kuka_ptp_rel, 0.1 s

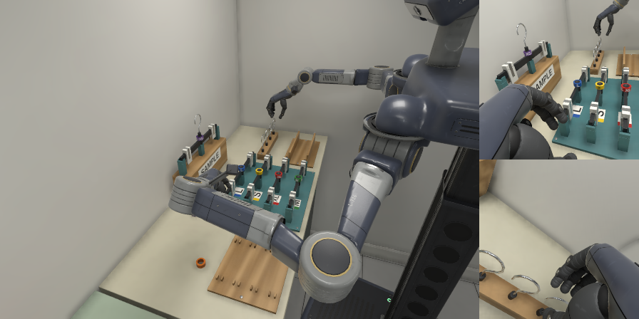R joints 61 84 -90 71 86 -48 -2, 622 -363 151, 6 2 -100, 98 20 6, 26, tips 15 26 125, 21 67 125, 4 68 125, -12 69 122, -28 71 109. L joints 79 74 -82 78 129 -78 -41, 452 307 193, -18 -52 -83, -74 63 -23, 38, tips 15 -20 124, 24 -73 125, 6 -73 126, -10 -40 66, -22 -39 59. Torso joints 588. Base. Camera 66 819 698, 47 -71 -52, -84 -53 -3

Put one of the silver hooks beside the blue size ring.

R: PTP_REL {A1 -1.36, A2 -1.80, A3 0.47, A4 -3.77, A5 0.51, A6 0.69, A7 -3.35}
R: GRIP(26.8)
L: GRIP(38.1)
